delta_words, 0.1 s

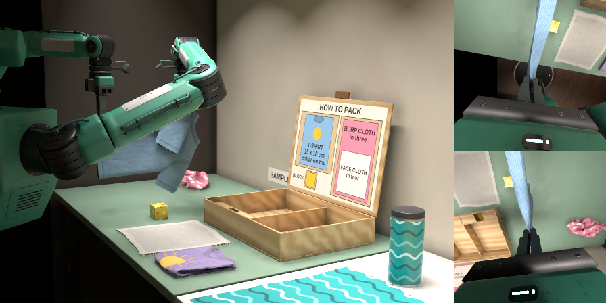R -132 166 1909, 0 100 -1, -50 1 87, 4. L -384 168 1767, -1 100 0, 49 0 -87, 7. Base. Camera 493, 0 15 99, 100 0 0

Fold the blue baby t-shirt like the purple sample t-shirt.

R right 1 down 1 away 1 tipaway 0 close 3 L down 2 away 1 tipaway 0 open 1 B500500500
